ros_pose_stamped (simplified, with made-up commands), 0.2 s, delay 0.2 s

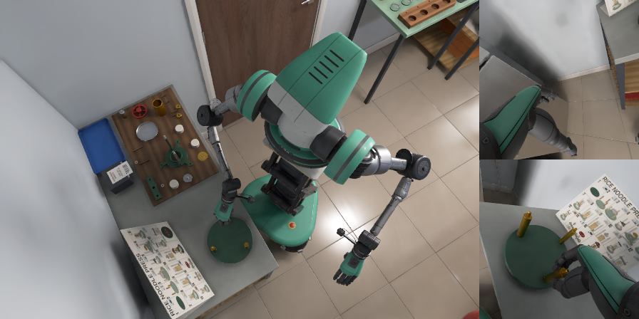R 387 -80 83, -1 0 -100, 97 25 -1, 12, tips 15 35 124, 24 61 125, 6 63 124, -10 41 57, -22 42 51. L 233 441 120, -1 0 -100, -98 -17 1, 96, tips 15 12 123, 21 -106 124, 4 -106 125, -13 -107 122, -28 -104 102. Base. Camera 558 247 1609, -26 -29 -92, -65 76 -5
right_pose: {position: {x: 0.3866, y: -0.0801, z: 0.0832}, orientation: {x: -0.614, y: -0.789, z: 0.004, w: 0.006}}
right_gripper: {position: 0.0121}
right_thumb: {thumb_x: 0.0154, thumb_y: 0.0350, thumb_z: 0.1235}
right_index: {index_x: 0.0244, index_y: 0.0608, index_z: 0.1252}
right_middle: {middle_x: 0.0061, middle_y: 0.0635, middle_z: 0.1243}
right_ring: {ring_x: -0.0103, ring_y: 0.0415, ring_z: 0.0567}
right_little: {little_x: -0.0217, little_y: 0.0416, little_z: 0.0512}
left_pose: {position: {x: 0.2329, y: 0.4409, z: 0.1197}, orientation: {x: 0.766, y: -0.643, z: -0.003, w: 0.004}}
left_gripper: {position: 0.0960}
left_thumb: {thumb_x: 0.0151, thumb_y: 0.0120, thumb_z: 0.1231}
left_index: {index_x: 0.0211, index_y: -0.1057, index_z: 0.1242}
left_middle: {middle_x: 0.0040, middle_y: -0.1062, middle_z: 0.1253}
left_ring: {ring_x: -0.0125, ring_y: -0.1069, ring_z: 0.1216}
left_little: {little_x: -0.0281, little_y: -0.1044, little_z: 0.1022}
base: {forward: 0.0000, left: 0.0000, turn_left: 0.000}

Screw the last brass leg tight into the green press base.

right_pose: {position: {x: 0.3912, y: -0.0811, z: 0.0820}, orientation: {x: -0.894, y: -0.449, z: 0.004, w: -0.005}}
right_gripper: {position: 0.0000}
right_thumb: {thumb_x: 0.0154, thumb_y: 0.0469, thumb_z: 0.1195}
right_index: {index_x: 0.0229, index_y: 0.0563, index_z: 0.1234}
right_middle: {middle_x: 0.0061, middle_y: 0.0606, middle_z: 0.1233}
right_ring: {ring_x: -0.0105, ring_y: 0.0416, ring_z: 0.0566}
right_little: {little_x: -0.0210, little_y: 0.0408, little_z: 0.0516}
left_pose: {position: {x: 0.2342, y: 0.4408, z: 0.1194}, orientation: {x: 0.766, y: -0.643, z: -0.004, w: 0.004}}
